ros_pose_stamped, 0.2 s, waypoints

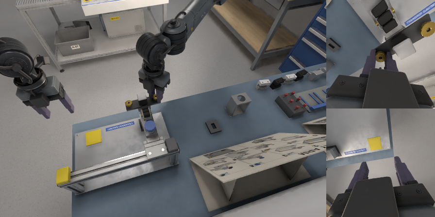R 226 -318 1046, 1 0 -100, 0 -100 0, 63. L 217 5 992, 0 1 -100, -72 -69 0, 24. Base. Camera 625 -77 1500, -56 15 -82, 28 96 -2
right_pose: {position: {x: 0.2261, y: -0.3181, z: 1.0458}, orientation: {x: 1.000, y: 0.000, z: 0.003, w: 0.001}}
right_gripper: {position: 0.0635}
left_pose: {position: {x: 0.2169, y: 0.0045, z: 0.9923}, orientation: {x: -0.919, y: 0.394, z: 0.002, w: 0.002}}
left_gripper: {position: 0.0244}
base: {forward: 0.0000, left: 0.0000, turn_left: 0.000}

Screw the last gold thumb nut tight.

right_pose: {position: {x: 0.2266, y: -0.3190, z: 1.0455}, orientation: {x: 1.000, y: 0.000, z: 0.002, w: -0.003}}
left_pose: {position: {x: 0.2182, y: 0.0037, z: 0.9930}, orientation: {x: -0.804, y: 0.595, z: 0.001, w: 0.002}}
left_gripper: {position: 0.0183}
base: {forward: 0.0002, left: 0.0000, turn_left: 0.000}
